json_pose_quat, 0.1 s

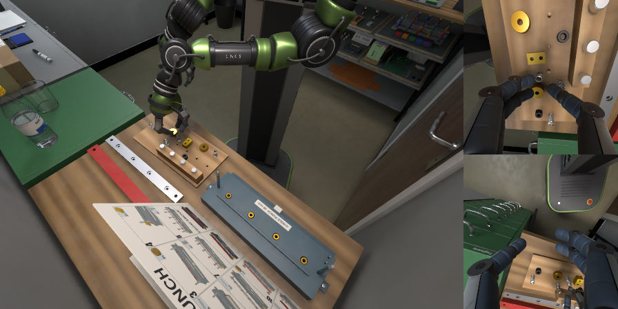R 147 -295 103, 0 0 -100, -5 100 0, 42, tips 0 -30 146, 12 29 147, -12 29 146. L 339 -219 66, -5 2 -100, 89 -45 -5, 18, tips 0 18 145, 12 -17 147, -12 -17 147. Base. Camera 733 97 604, -55 -17 -82, -33 95 2
{"right": {"position": [0.147, -0.295, 0.103], "rotation": [0.000, -0.025, 1.000, -0.002], "gripper": 0.042, "thumb": [0.000, -0.030, 0.146], "index": [0.012, 0.029, 0.147], "middle": [-0.012, 0.029, 0.146]}, "left": {"position": [0.339, -0.219, 0.066], "rotation": [0.022, -0.851, -0.525, 0.015], "gripper": 0.018, "thumb": [0.000, 0.018, 0.145], "index": [0.012, -0.017, 0.147], "middle": [-0.012, -0.017, 0.147]}, "base": [0.000, 0.000, 0.000]}

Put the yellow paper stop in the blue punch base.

{"left": {"position": [0.339, -0.219, 0.051], "rotation": [0.023, -0.860, -0.510, 0.014], "thumb": [0.000, 0.018, 0.146]}}
